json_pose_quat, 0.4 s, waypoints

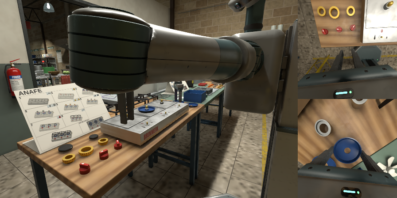R 590 -466 18, 0 0 -100, 67 -74 0, 109. L 398 399 171, 0 0 -100, 11 -99 0, 33. Base. Camera 8 813 375, 56 -80 -23, -82 -57 -3
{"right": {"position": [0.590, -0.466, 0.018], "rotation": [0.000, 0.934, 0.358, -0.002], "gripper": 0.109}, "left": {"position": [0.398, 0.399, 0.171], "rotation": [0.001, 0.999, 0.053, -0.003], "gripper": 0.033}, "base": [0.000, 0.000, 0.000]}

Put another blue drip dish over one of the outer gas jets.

{"right": {"position": [0.587, -0.417, 0.094], "rotation": [0.001, 0.934, 0.358, -0.001], "gripper": 0.099}}
